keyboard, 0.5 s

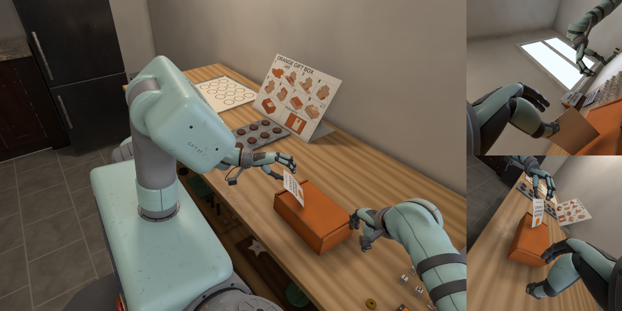R 308 591 446, 0 100 2, -7 -2 100, 51, tips 13 8 104, 18 71 105, 3 71 105. L 161 573 661, 77 62 -13, -61 78 12, 31, tips 13 -16 104, 18 -61 105, 4 -60 105. Base. Camera 757, 0 61 79, 100 0 0

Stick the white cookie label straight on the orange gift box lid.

L> d40 r2 s22 k1 q16 l8 x16 thumb 0 -5 0 index 0 9 0 middle 0 8 0
